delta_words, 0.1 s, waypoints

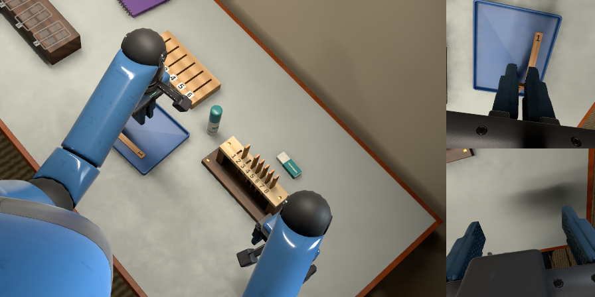R 242 1193 384, 0 100 0, 63 0 -78, 94. L -13 1232 688, 1 100 0, -69 0 -72, 12. Camera 2132, 11 89 45, 99 -12 0

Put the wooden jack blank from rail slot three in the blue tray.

R right 0 L down 1 tipaway 0 close 12
